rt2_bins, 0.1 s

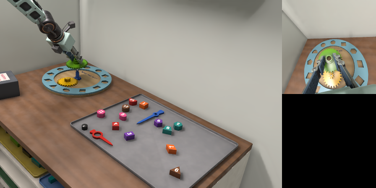R 736 248 125, 65 16 -74, 22 -98 -1, 33. Base. Camera -129 -754 639, 72 51 -46, 61 -79 8

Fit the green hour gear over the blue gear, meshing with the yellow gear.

0 128 128 122 128 128 128 255 128 128 128
